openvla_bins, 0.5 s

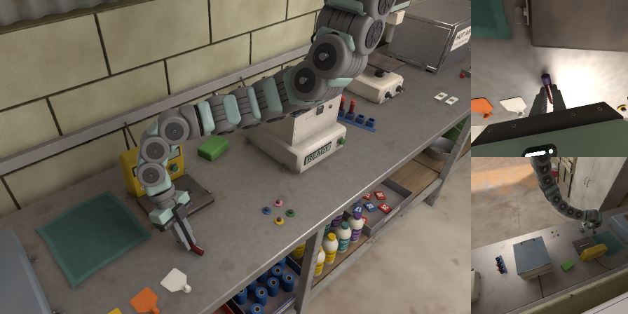R -134 243 1016, 33 84 42, 56 -53 64, 14. Base. Camera 855, 0 -77 -64

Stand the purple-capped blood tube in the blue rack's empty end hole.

117 109 108 157 127 159 22 128 128 128
